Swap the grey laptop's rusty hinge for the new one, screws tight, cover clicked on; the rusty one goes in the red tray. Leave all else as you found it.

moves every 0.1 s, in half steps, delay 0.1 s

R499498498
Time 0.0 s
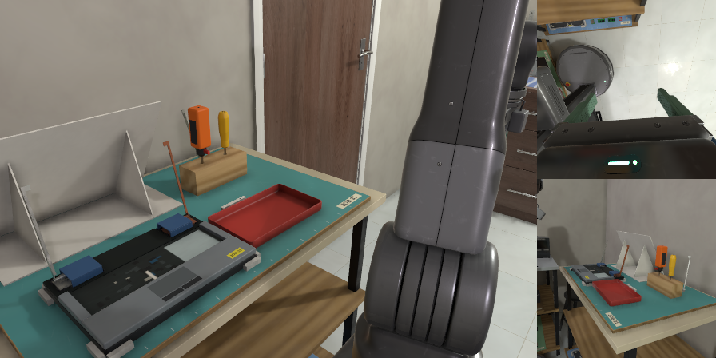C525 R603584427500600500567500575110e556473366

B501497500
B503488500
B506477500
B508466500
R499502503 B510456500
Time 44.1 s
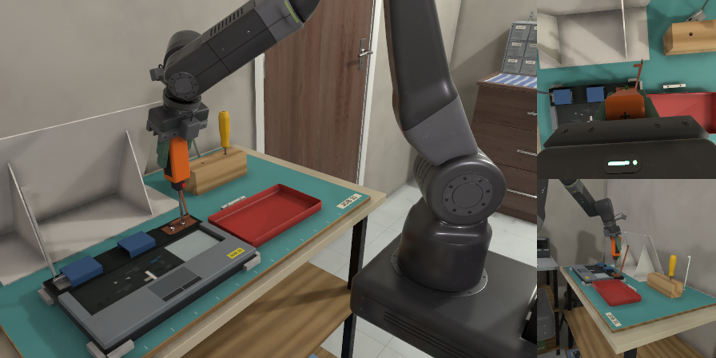C525 R447584442473593525566500575042e533475404

hold
hold
R503512501
R503514501
R503516501
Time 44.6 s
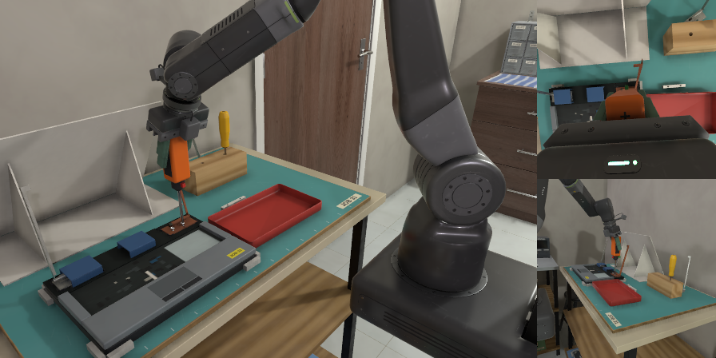C525 R447584442473593525566500575042e533475404

hold
hold
hold
hold
hold
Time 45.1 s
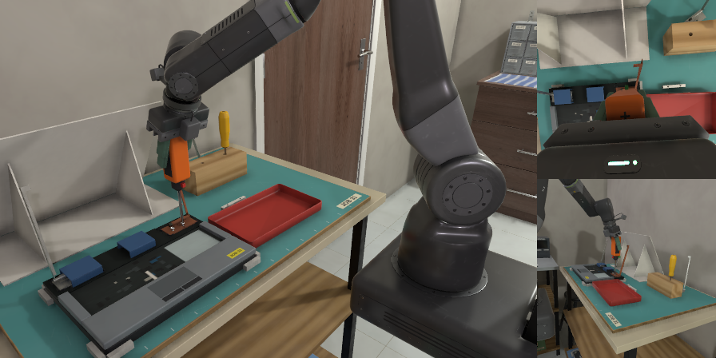C525 R447584442472593525566500575042e533475404

hold
hold
hold
hold
hold
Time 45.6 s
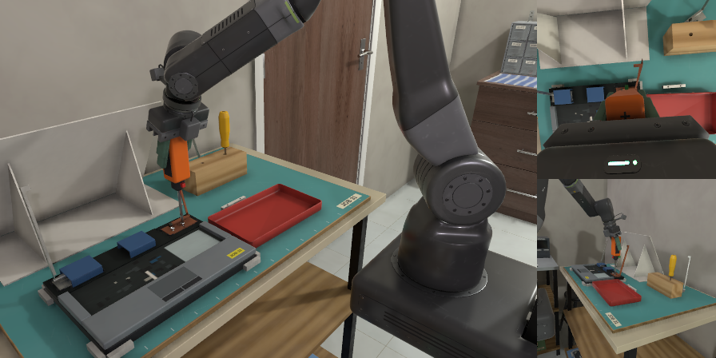C525 R447584442472593525566500575042e533475404

hold
hold
hold
hold
hold
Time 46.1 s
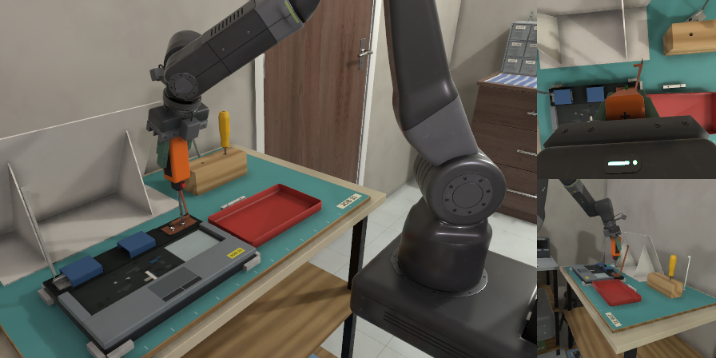C525 R447584442472593525566500575042e533475404

hold
hold
hold
hold
hold
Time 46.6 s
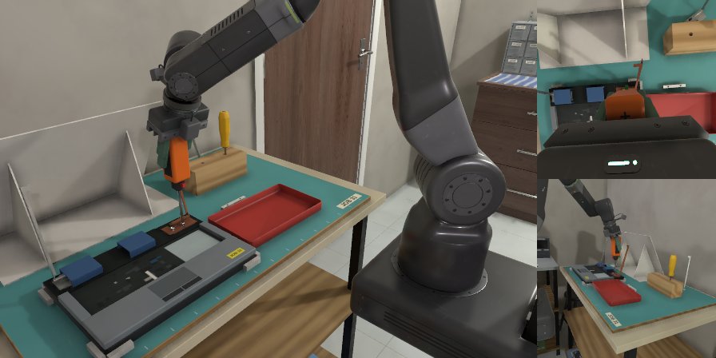C525 R447584442472593525566500575042e533475404

hold
hold
hold
hold
hold
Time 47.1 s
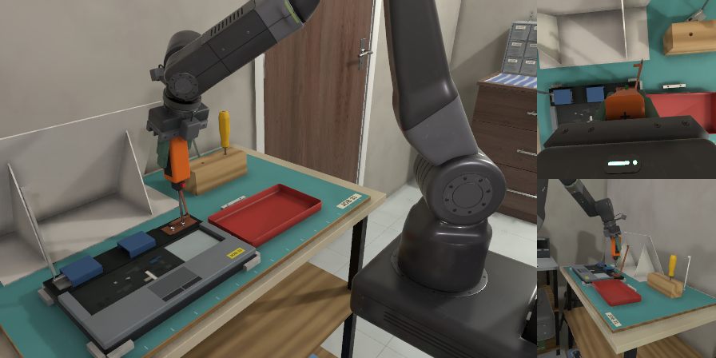C525 R447584442472593525566500575042e533475404

hold
hold
hold
hold
R501512502
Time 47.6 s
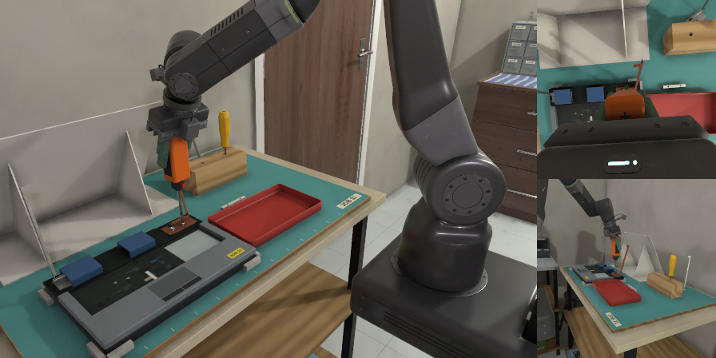C525 R447584442472593525566500575042e533475404

R501506502
R503498501
R503490501
R504480502
R508468505
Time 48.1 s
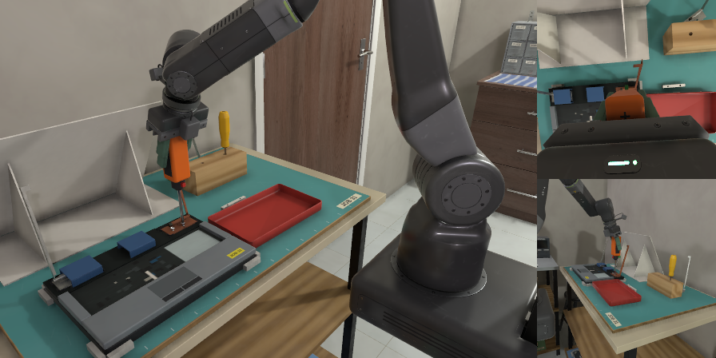C525 R447583442473593525566499575042e534475404

R515460509
R538456525
R560460544
R566470562
R558480574
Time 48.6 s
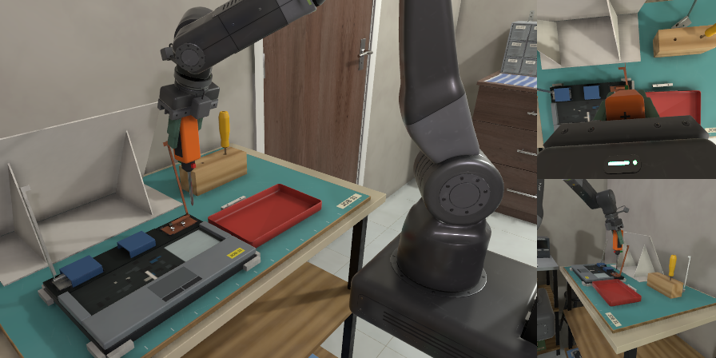C525 R455574448473593524566500575042e544471405

R535482587
R512482595
R492482598
R480482597
R471484595
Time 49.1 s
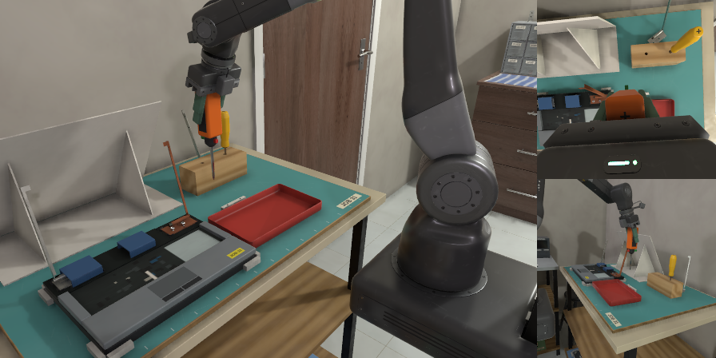C525 R462569472473593524566500575042e545472412

R468484595
R468488590
R471494583
R476504570
R483510554
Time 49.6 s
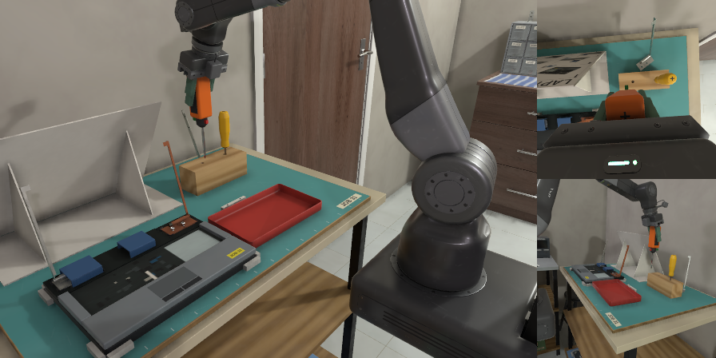C525 R453567497473593524566500575042e532479425

R490514533
R495516515
R499508503
hold
hold
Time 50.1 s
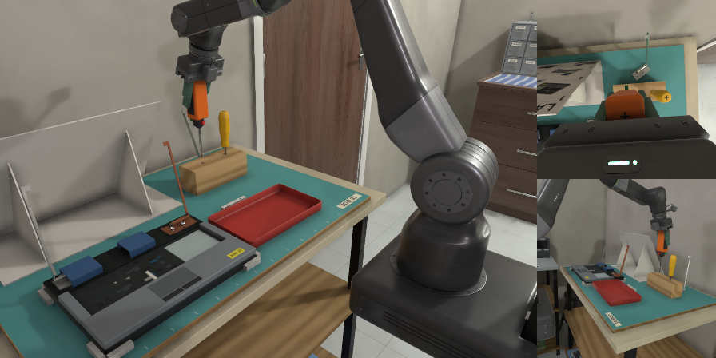C525 R449571506473593524566499575042e527483431

hold
hold
hold
hold
R501498497
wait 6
R504506499
R506516498
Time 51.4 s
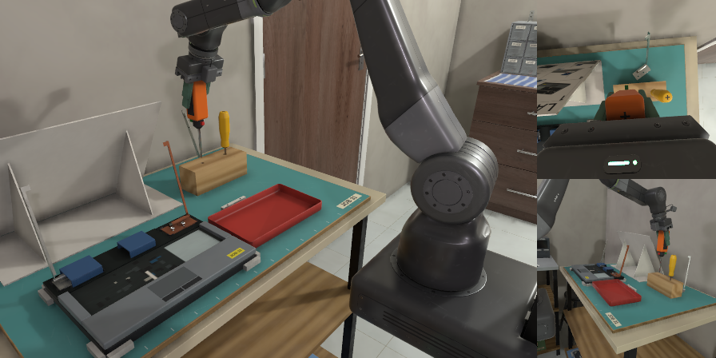C525 R449571506473593524566499575042e527483431

R504522499
R502526499
R502538499
R503550498
R503550498
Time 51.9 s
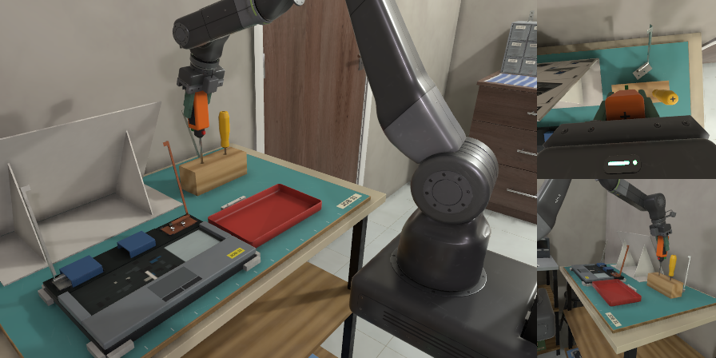C525 R450579506473593524566500575042e525485432

R502544499500502500500
R502532499
R503520498
R503506498
hold
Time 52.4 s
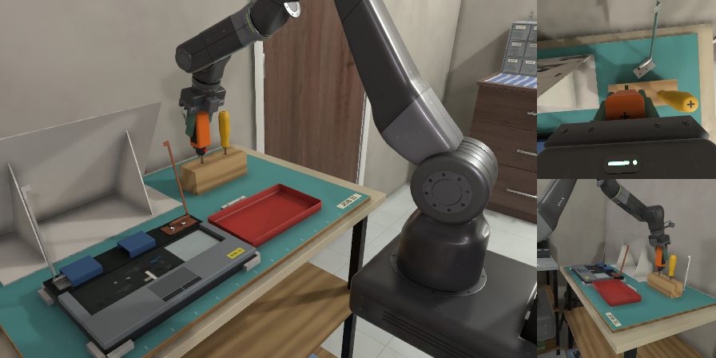C525 R450590506473593525567500574042e521488435

hold
R502498499500500500524
hold
hold
hold
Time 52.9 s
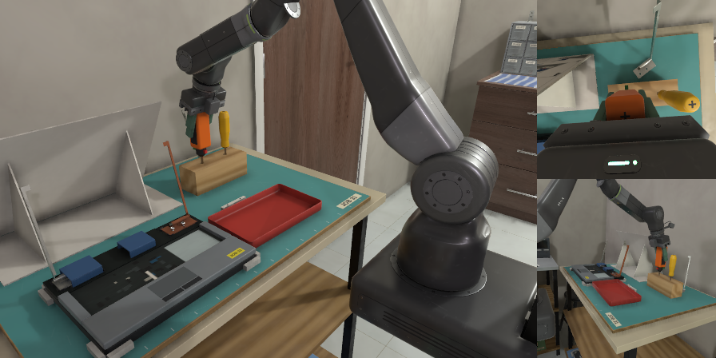C525 R450590506473593525567500574042e521488435

hold
hold
hold
hold
R514498489
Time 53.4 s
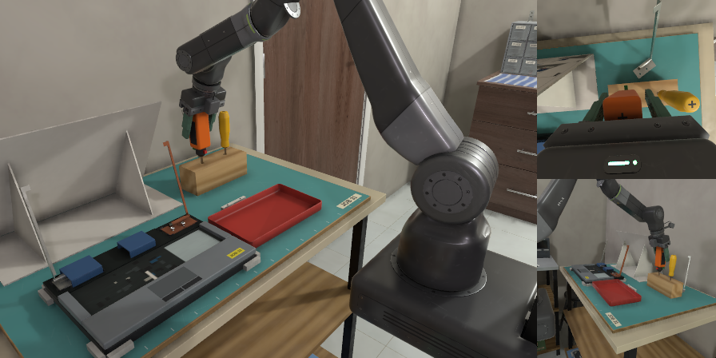C525 R450590506473593525567500574066e521488435

R529496474
R545490459
R555490445
R552494426499500498500
R539498410495500496500
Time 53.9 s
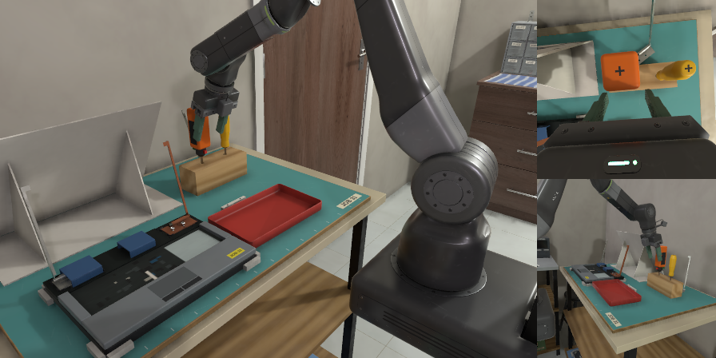C525 R460589495473593525567500574066e528482429

R517504401494500494500
R499510396493498493460
R488514393493498493460
R486512394493500493460
R485516396493500493500
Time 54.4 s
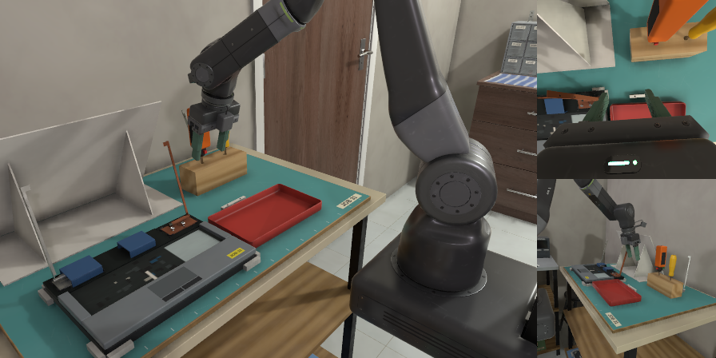C525 R461591468478596520567500575062e533477417

R479522399493500493468
R469532405493500493500
R460542414493500493500
R452552431494500494500
R450560449493500497500
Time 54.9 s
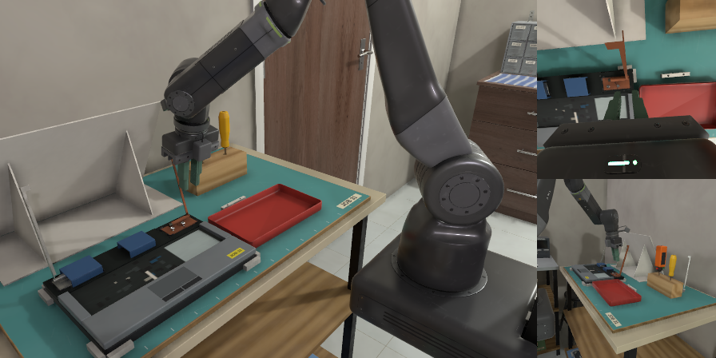C525 R453600442486598514567499574019e525479408

R460562469
R475556480497498499500
R488542489
R497528495
R502512499
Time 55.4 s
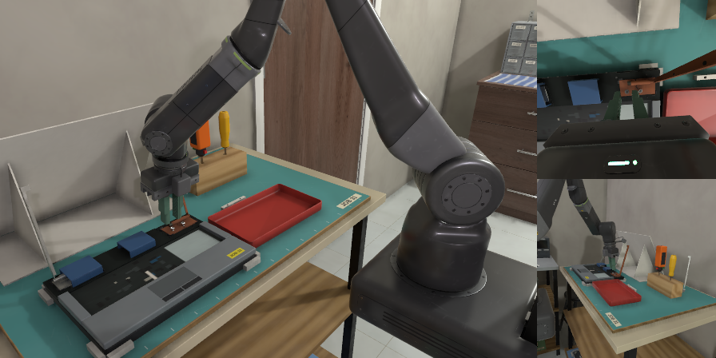C525 R445615435487598512566500575019e511488406

hold
R503498501
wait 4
R504496502
hold
R503498501
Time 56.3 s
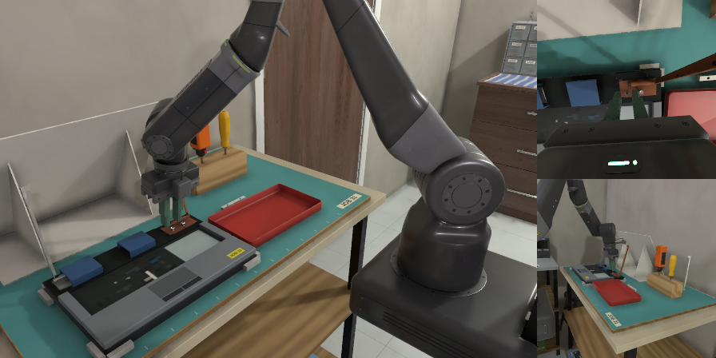C525 R445616435487598512566500575019e509489406

hold
hold
R503508501
R503518501
R503520501
R502516499
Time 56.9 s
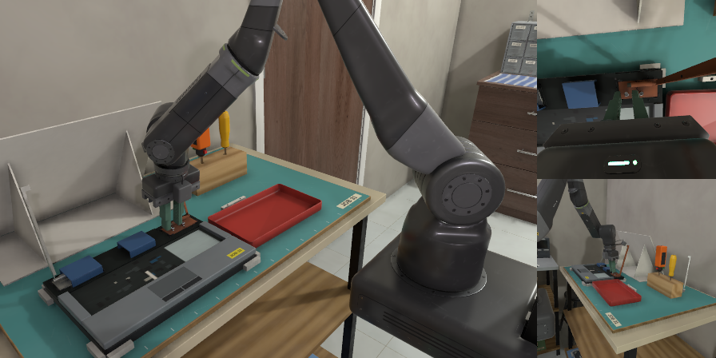C525 R445619435487598512566500575019e508490406

hold
hold
R503498501500500500500
R503498501500500500481
hold
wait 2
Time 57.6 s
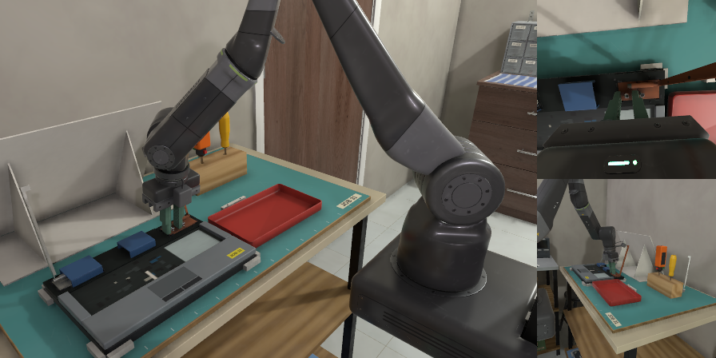C525 R445621435487599512566500575019e507492406

hold
hold
hold
hold
R503494501
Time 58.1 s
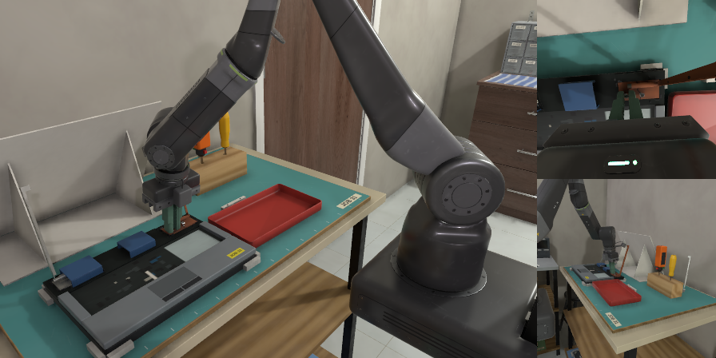C525 R445621435487598512566500575008e507492406

R501490502
hold
R503494501
hold
hold
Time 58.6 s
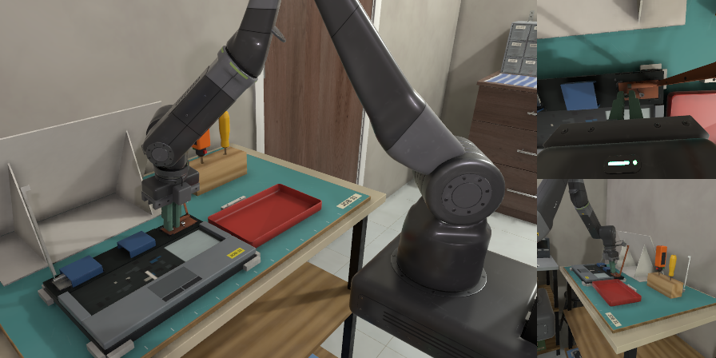C525 R444619435487598512566500575008e507491406

hold
R503492501
R506482501
R523470509
R542462520
R566472536
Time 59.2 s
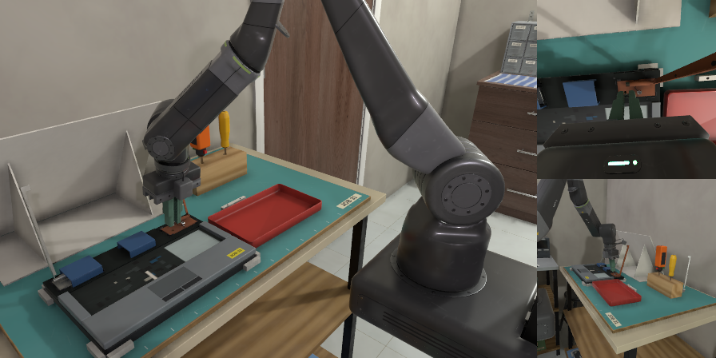C525 R446616436487598512566500575008e510489407

R585488550
R583498565
R570502578
R551506589
R536508591
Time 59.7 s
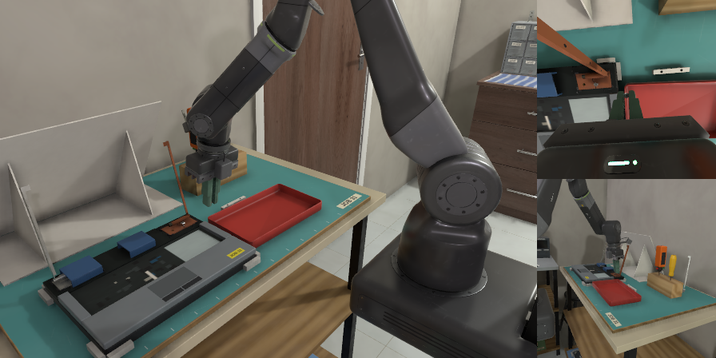C525 R466613451487598511566500575008e521482414

R524518577
R516530554
R508532531
R503524512
R504512502
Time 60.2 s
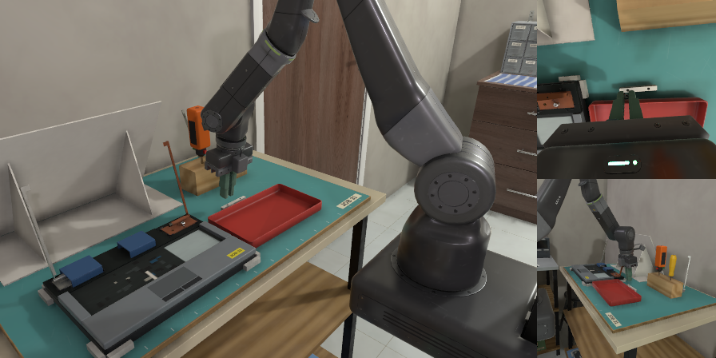C525 R471619469487599511566500575008e519486426

R503504498
hold
hold
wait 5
R500500500
R500506500
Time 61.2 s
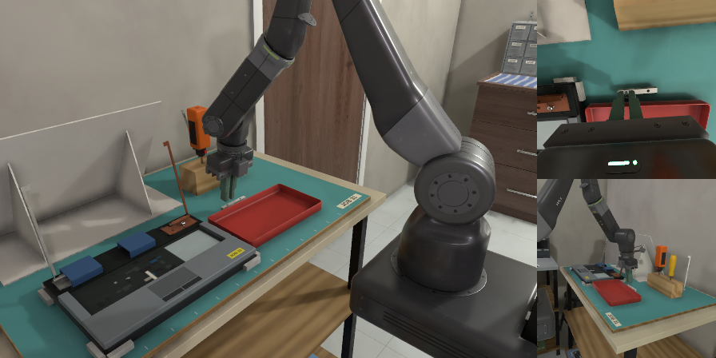C525 R471621470487598512566500575008e518487426

R502510499
R503510501
R503508501
R502510499
R502510499
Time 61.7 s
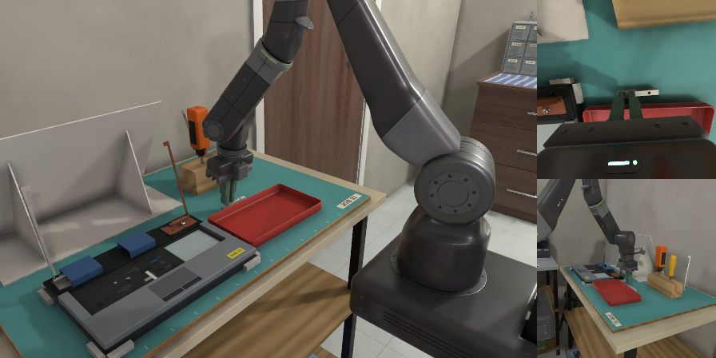C525 R471623470487598512566500575008e516489427

R502508499
hold
hold
hold
hold
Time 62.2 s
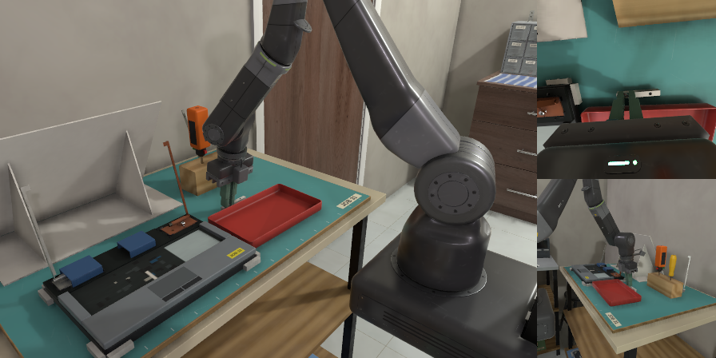C525 R471625470487598512566500575008e515490428

hold
R500496500
R500494500500502500511
R502494499
hold
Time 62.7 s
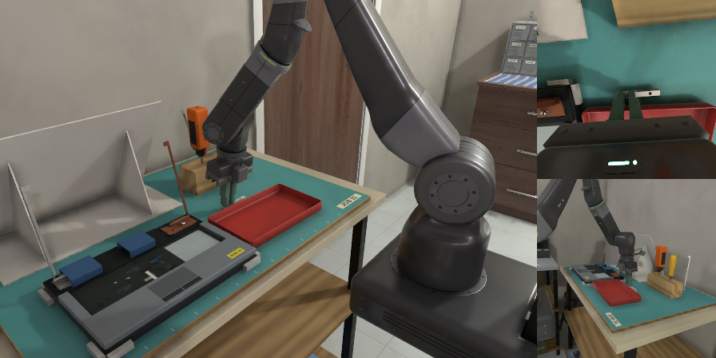C525 R471624470487599512567500574008e515490428

hold
hold
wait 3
R503492501
R501480497
R499462484
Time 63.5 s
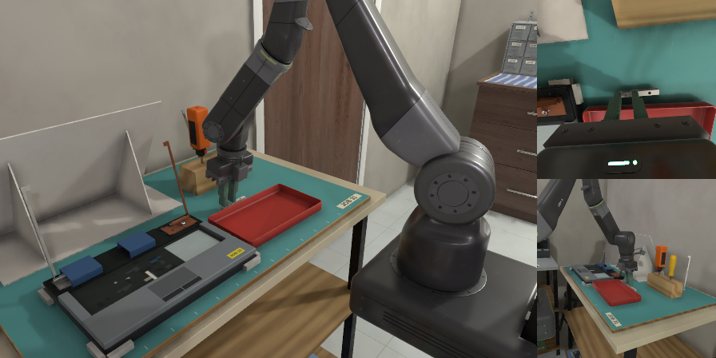C525 R471623470487599512567500574019e516489427

R497450466
R491456439
R484468417
R468476414
R451482422
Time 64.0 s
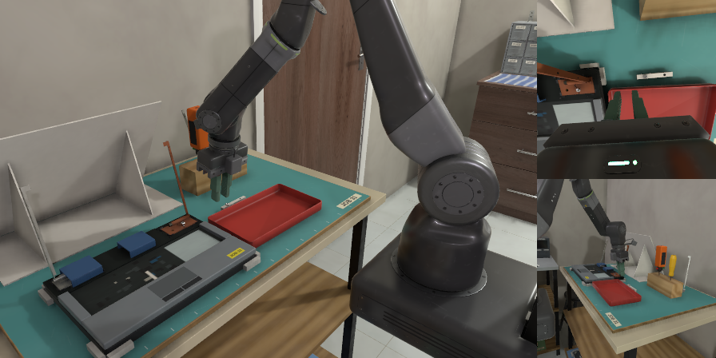C525 R468613455487598512567500574019e522482417

R436486439
R428492456
R440508470
R458522480
R479526490
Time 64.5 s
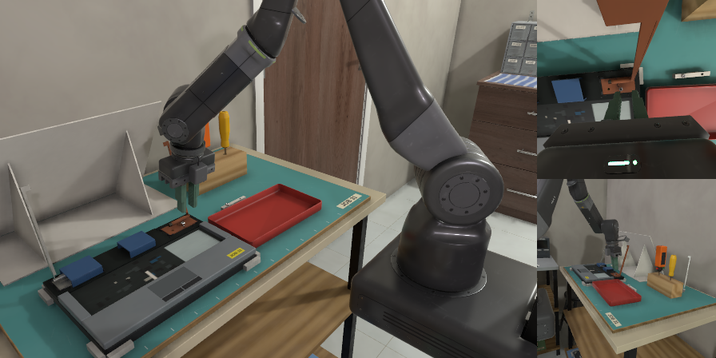C525 R451612441488599512567499574019e516485409

R493520497
R502510499
R503502501
hold
hold
R503508501
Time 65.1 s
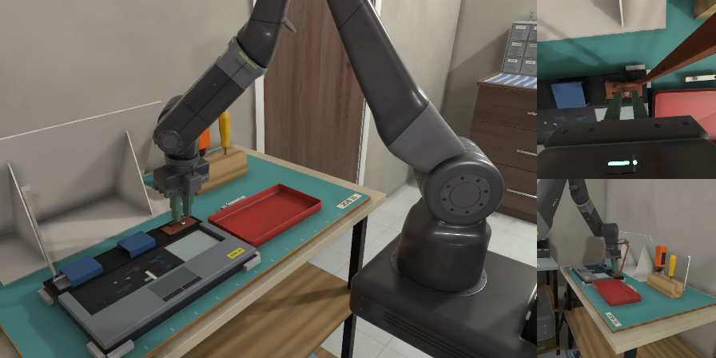C525 R449616440487599512567500574019e511488409

R502518499
R502520499
R503516501
hold
R503500501
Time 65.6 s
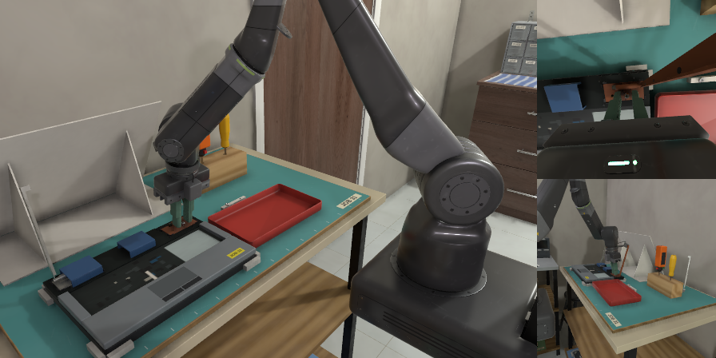C525 R449620440487599512567500574019e509490409

R502498499500500500481
hold
hold
hold
hold
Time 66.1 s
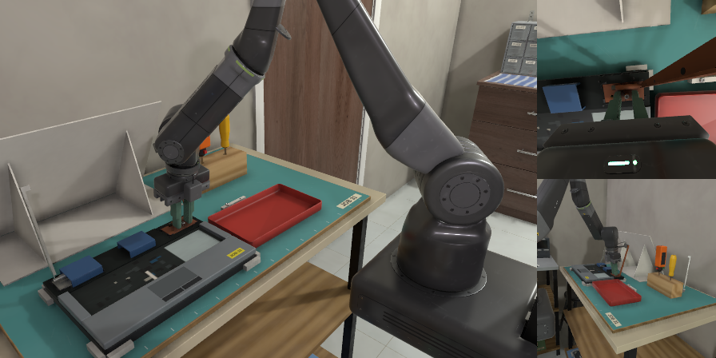C525 R449621440488599512567500574019e508490409

hold
hold
hold
R503494501
R503490501
hold
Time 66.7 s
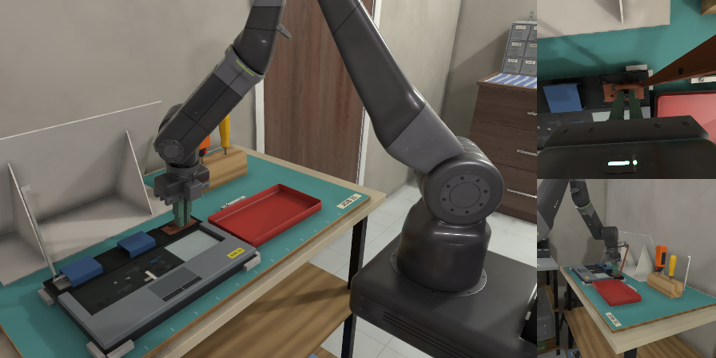C525 R449620440488599512567500574008e509490409

R502494499
hold
hold
hold
R503490501
R504482502
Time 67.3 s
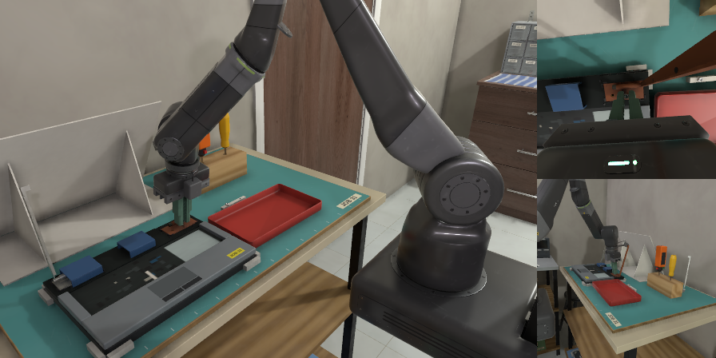C525 R449619440488599512567500574008e509490409

R517472508
R535466518
R558474531
R578488542
R581498555
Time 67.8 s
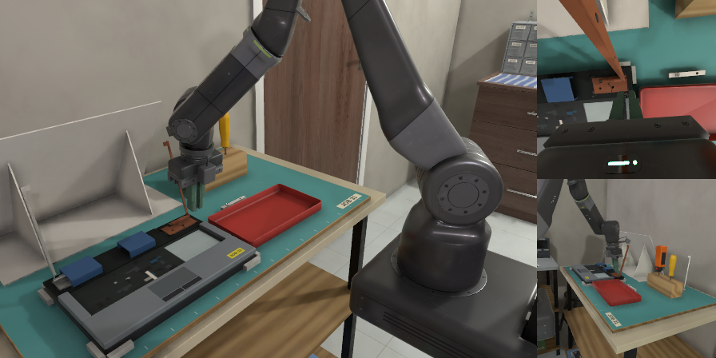C525 R458613446487599511567500574008e517485411

R575502564
R560504573
R548504581
R537508583
R528514580
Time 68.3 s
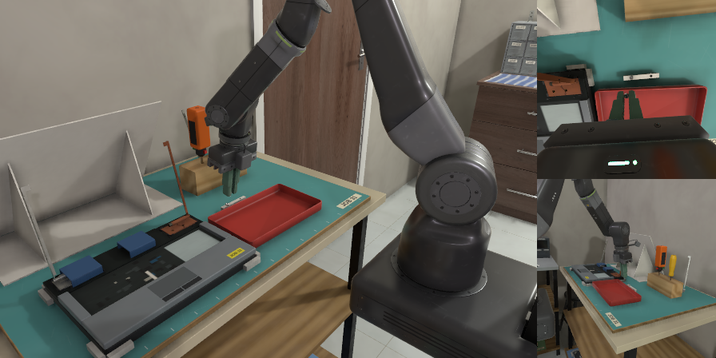C525 R475614465487599511567500574008e524482421

R520522563
R513530542
R509528521
R504522507
R503510501
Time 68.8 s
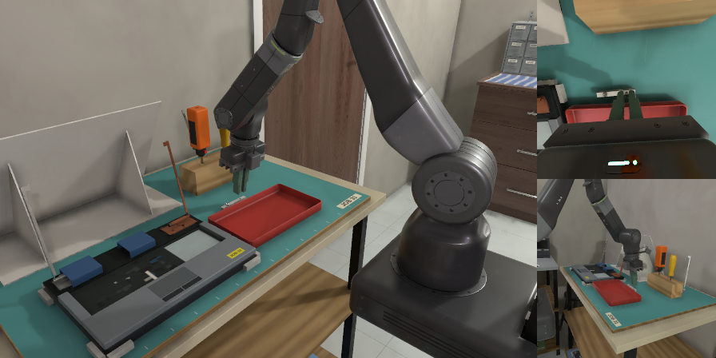C525 R479621478488599511567500574008e521487431

R500502500
hold
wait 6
R502502499
R501504497
R501508497
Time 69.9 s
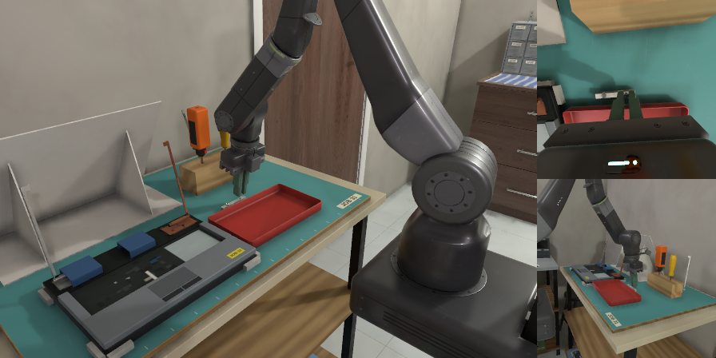C525 R479622478488599512567500574008e520488432

R502510499
R502510499
R502506499
R502504499
hold
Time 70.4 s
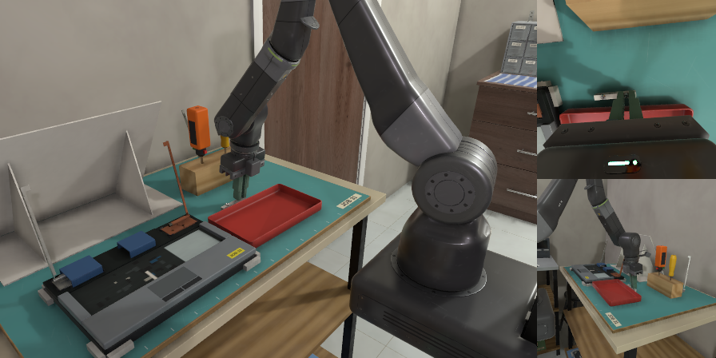C525 R478624478488599512567500574008e519489433

hold
hold
R502498499500498500511
hold
hold
hold
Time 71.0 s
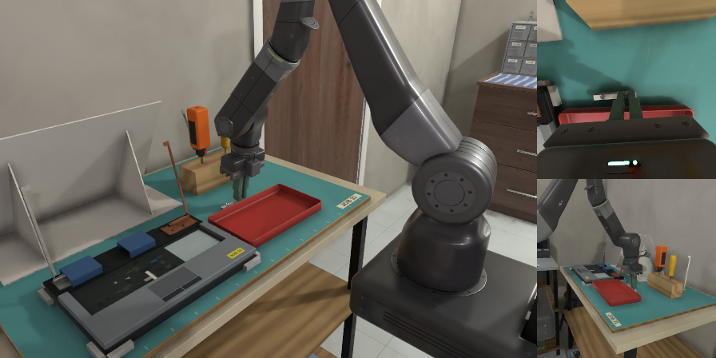C525 R479625478488599511566500575010e518489433

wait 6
R502500499
hold
hold
hold
R502490499
R501478497
R495454492501500502500
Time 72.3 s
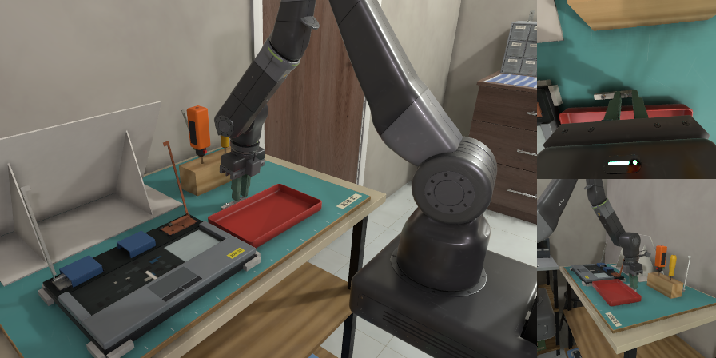C525 R479624478488599511566500575019e519489433

R486430485502502503500
R475412476502500503500
R462406467503500505517
R456406462506500506500
R454408458505500504500
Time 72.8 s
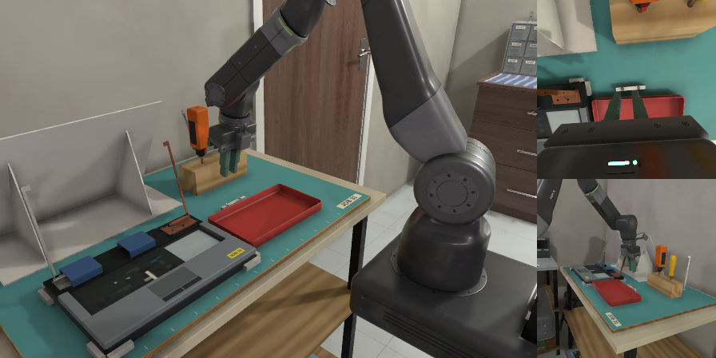C525 R471602472484598514567500574019e529480423

R450412456504500507500
R445418452505500508500
R439428447507500507500
R436442446507500507500
R439466454504500507500
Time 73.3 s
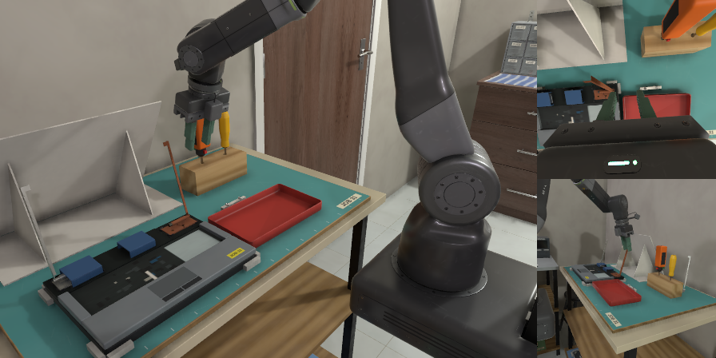C525 R456580458478596520567499574036e537474411

R447490466504500507500
R463510484
R482520495
R494514502
hold
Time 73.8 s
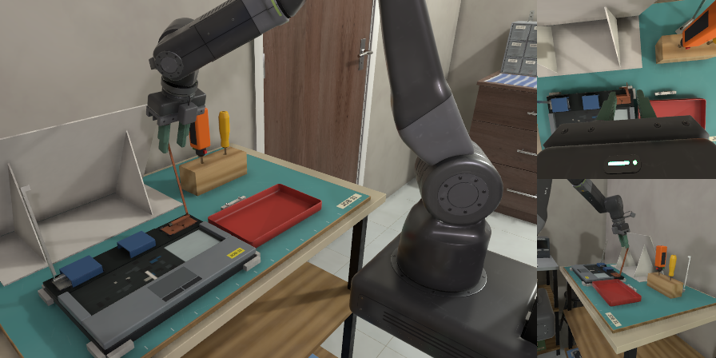C525 R445581452475594523567500574036e532476408

hold
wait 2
R499512503
R495528508
R492538510
R492538510
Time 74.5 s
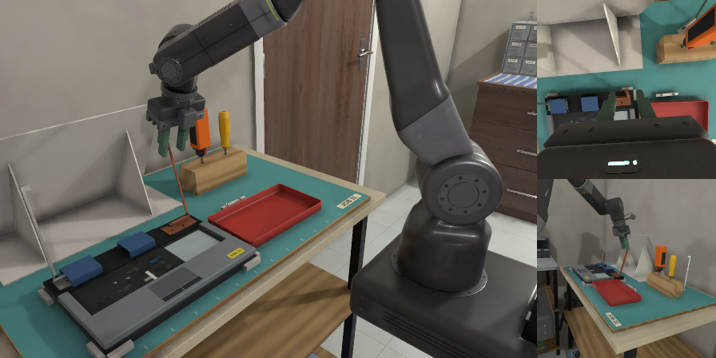C525 R444584453475594523567500574036e529477409

R494530509
R496520505
hold
R503502501
hold
